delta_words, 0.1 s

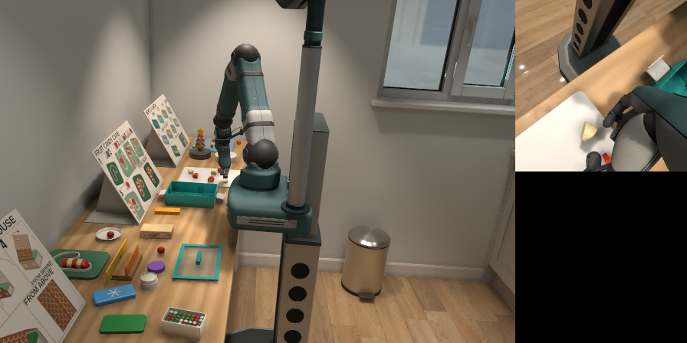R -103 695 1810, -9 80 59, 12 60 -79, 24, tips 16 20 107, 16 74 108, 6 44 74. Base. Camera 1621, 2 36 93, 100 -6 0

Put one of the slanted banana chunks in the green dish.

R right 3 down 4 away 7 tipaway 0 open 1t500500500i500500500m500500500 B500500500
